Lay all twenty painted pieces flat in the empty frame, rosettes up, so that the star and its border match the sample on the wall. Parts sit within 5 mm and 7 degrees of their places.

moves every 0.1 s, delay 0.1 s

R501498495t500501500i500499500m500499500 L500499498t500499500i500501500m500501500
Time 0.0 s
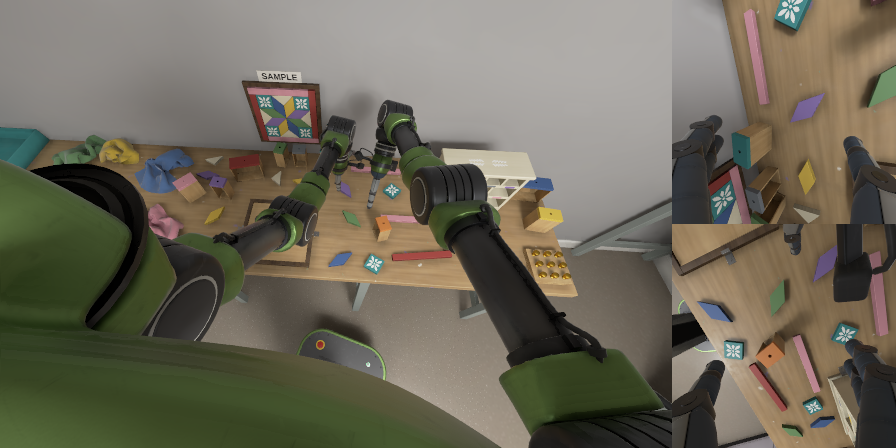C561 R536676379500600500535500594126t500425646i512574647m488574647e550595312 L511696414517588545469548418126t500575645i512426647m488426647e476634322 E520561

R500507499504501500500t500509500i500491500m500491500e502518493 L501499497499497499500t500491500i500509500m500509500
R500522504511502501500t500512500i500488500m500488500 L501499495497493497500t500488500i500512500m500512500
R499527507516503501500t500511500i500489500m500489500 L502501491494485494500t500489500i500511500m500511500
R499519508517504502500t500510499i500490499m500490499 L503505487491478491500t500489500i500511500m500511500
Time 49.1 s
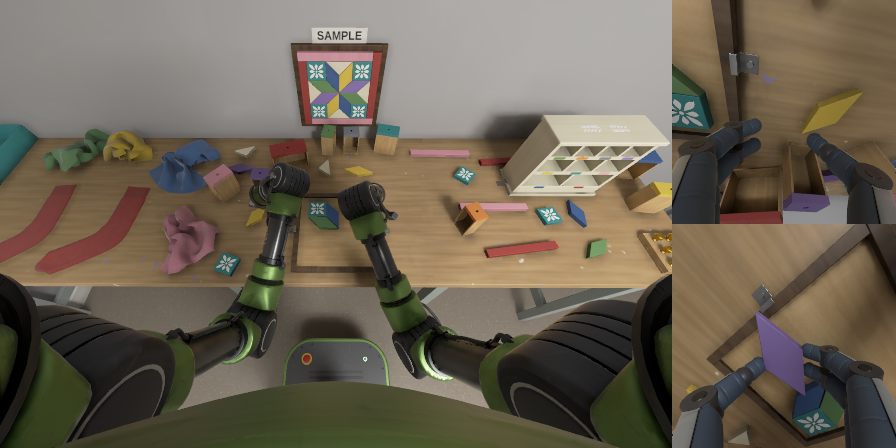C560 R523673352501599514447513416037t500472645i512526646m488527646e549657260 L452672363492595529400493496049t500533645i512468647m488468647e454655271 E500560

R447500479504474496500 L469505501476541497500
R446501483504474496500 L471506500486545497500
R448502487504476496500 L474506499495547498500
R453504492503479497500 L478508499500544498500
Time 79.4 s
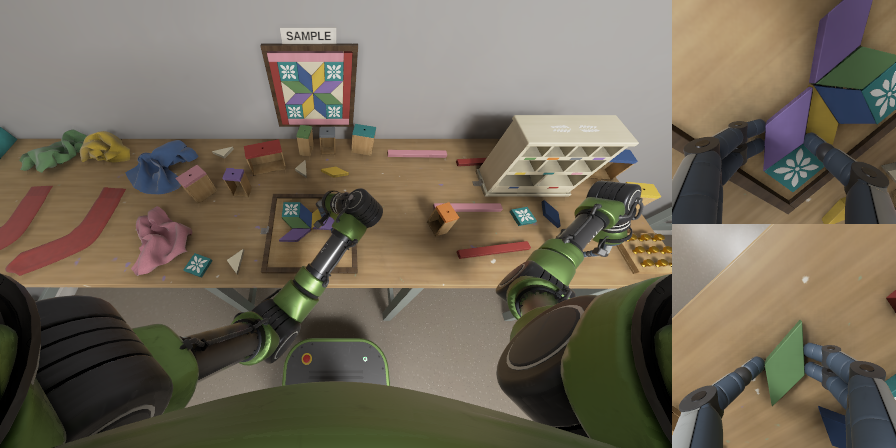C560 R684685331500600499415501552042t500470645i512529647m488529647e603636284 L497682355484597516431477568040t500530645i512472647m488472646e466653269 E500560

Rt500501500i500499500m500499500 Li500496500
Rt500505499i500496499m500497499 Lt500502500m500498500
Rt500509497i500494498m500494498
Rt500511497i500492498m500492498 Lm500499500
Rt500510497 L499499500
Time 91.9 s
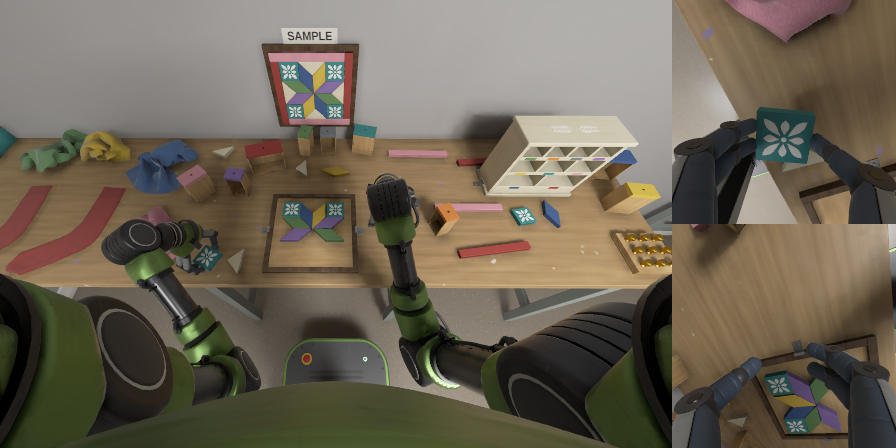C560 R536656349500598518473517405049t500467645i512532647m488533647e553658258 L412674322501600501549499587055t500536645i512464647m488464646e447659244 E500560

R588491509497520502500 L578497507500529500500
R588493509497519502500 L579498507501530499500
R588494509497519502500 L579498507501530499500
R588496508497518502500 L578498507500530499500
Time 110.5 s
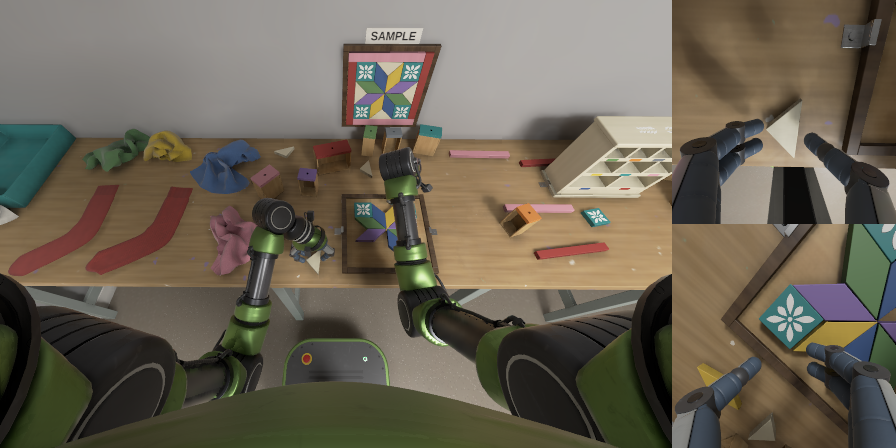C560 R556674375508599507435511424049t500466645i512532647m488532646e552651281 L485679323500600500600500492044t500531646i512470646m488470646e448659248 E500560

R512504570497493504500
R510505561498493504500
R508506551498494503500
R506507537499496502500
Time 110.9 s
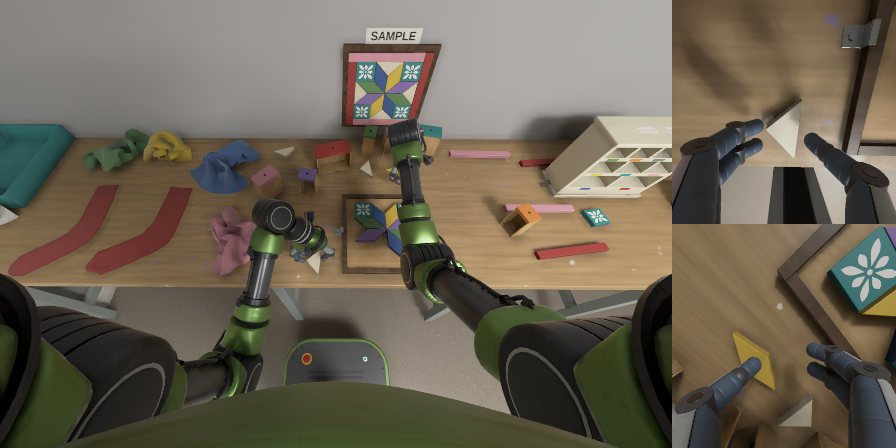C560 R560675402503600501442503419049t500466645i512532647m488532646e554639302 L485679323500600500600500492044t500531646i512470646m488470646e448659248 E500560

R503507525500497502500
R502506513
hold
R500502500500500500500
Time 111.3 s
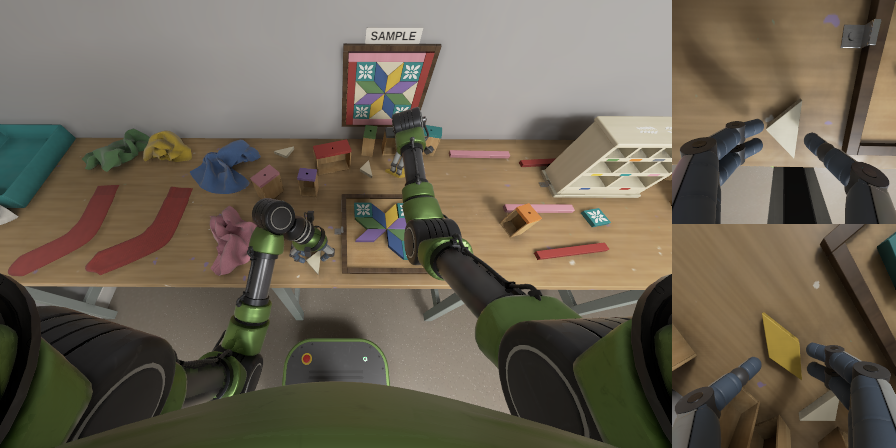C560 R562678412500600500445500416049t500466645i512532647m488532646e555630311 L485679323500600500600500492044t500531646i512470646m488470646e448659247 E500560

hold
hold
hold
R498504499 L500505499
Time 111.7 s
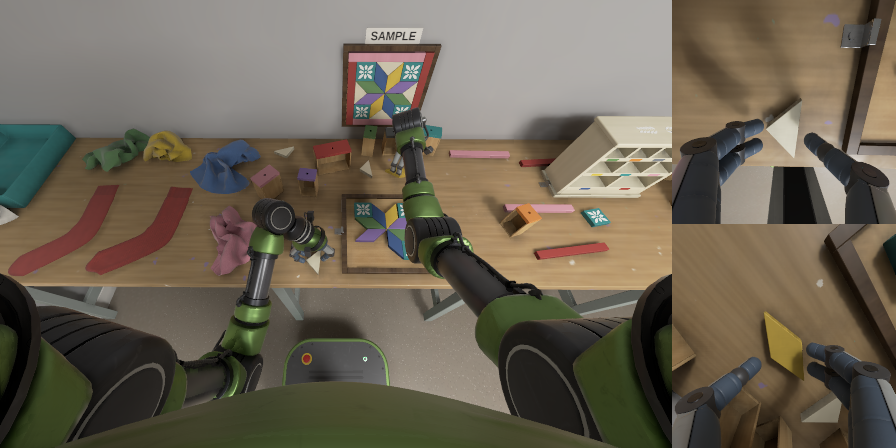C560 R562679413500600500445500416049t500466645i512532647m488532646e555630311 L485679323500600500600500492044t500531646i512470646m488470646e448659248 E500560

R497509498501499499500 L500510498499500500500
R497514498 L500514497
R498515498 L500515498
R499513498 L500513498
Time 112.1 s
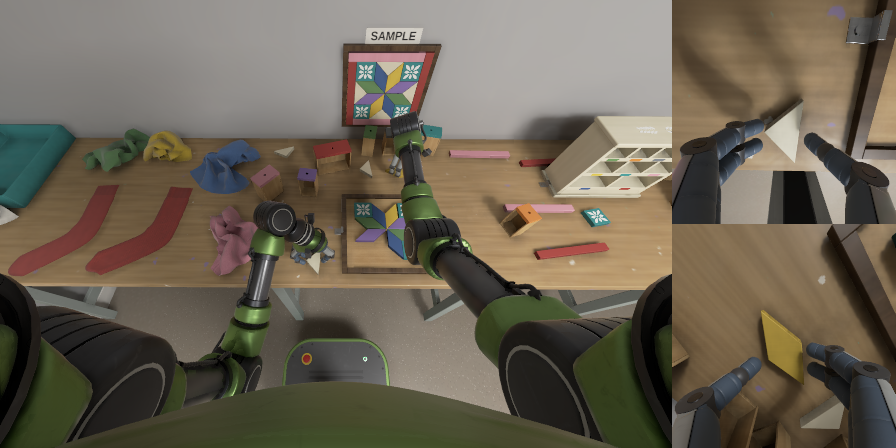C560 R561681412501600500446501416049t500466645i512532647m488532646e554631311 L485682322500600500600500492044t500531646i512470646m488470646e447659247 E500560

R500509499 L500510499
R500505499
hold
hold
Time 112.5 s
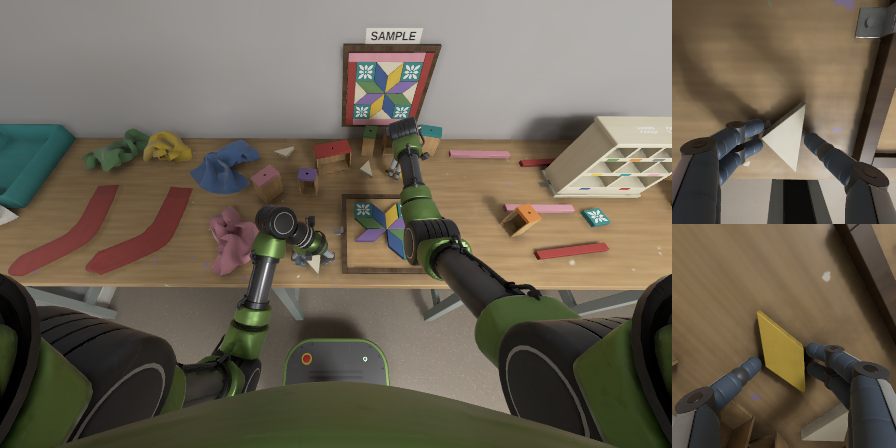C560 R561685412501600501446501416049t500466645i512532647m488532646e554631311 L486685322500600499600500492044t500531646i512470646m488470646e447659245 E500560

hold
hold
hold
L500500499t500501499
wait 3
Lt500500501
hold
hold
Rt500505500i500495500m500495500 Lt500495500i500505500m500504500
L500500499t500495500
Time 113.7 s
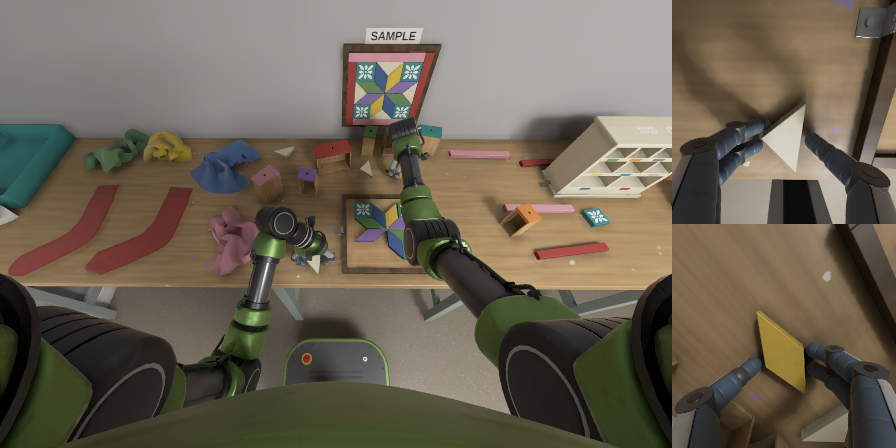C560 R561685412501600501446501416049t500467645i512532647m488532646e554631311 L486685322500600499600500492044t500531646i512470646m488470646e447659245 E500560

Rt500505500i500495500m500495500 Lt500495500m500504500
Rt500505500i500495500m500495500 Lt500495500i500505500m500504500
Rt500501500i500495500m500495500 Lt500495500i500504500m500504500
Rt500502500i500499500m500499500 Lt500495500i500504500m500504500
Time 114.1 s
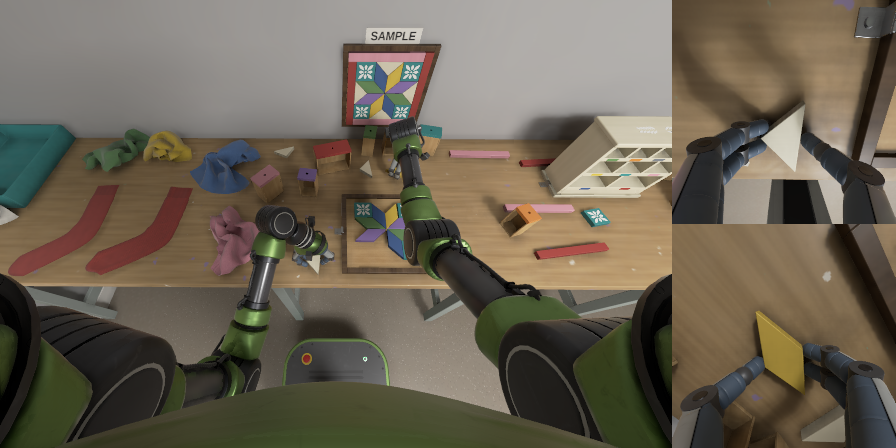C560 R561685412501600501446501416039t500471646i512527647m488527647e554631311 L486685322500600499600500492034t500526646i512476646m488475646e447659245 E500560

Rt500505498i500497499m500497499 Lt500494500i500505500m500504500
Rt500510497i500495498m500495498 Lt500500499i500499500m500504500
Rt500511497i500493498m500493498 Lt500496499i500502500m500501500
Ri500492498m500492498 Lt500492497i500505498m500504499
